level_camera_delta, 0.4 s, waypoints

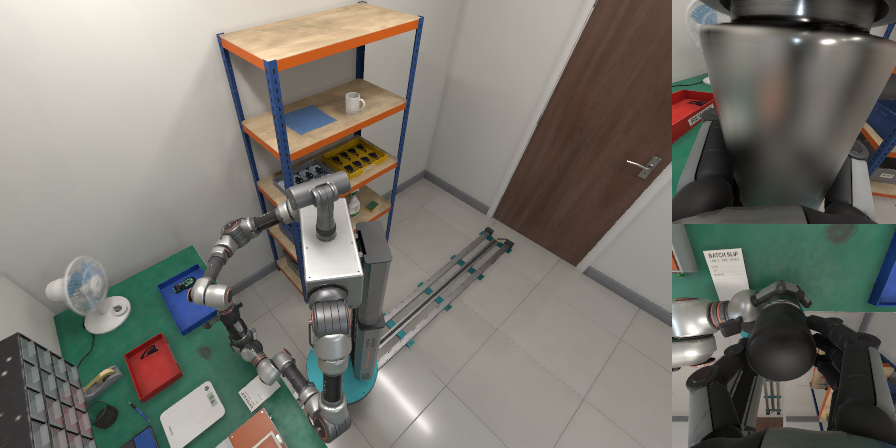R -421 1200 580, 0 100 1, -70 0 71, 67, tips 0 -46 145, 23 33 146, 0 39 146, -23 31 146. L -449 1326 607, -71 0 71, 71 -1 71, 23, tips 0 24 143, 23 -16 144, 0 -17 144, -23 -18 144. Base. Camera 2237, -1 72 69, 100 2 0

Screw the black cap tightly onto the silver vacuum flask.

R503502500500591500486t500533493i500483496m500484497r500482496 L499499498499491499485t500477491i500506499m500507499r500505499 B500500500
